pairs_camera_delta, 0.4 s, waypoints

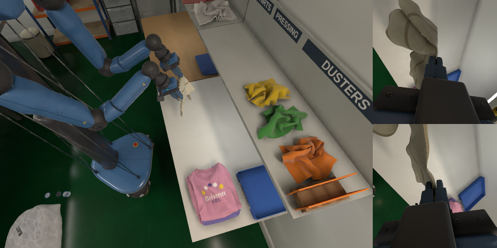R -35 -141 929, 52 39 76, 85 -27 -45, 9. L -35 -271 988, 53 48 70, 85 -29 -44, 2. Base. Camera 1002, -3 -51 -86

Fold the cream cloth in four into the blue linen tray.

R: position x=+1 y=-1 z=+1 grip=-3 | L: position x=+1 y=+0 z=+0 rotation rx=+0.0 ry=-0.1 rz=+0.0 grip=-2 | base forward=-8 left=-55 turn_left=+9.9
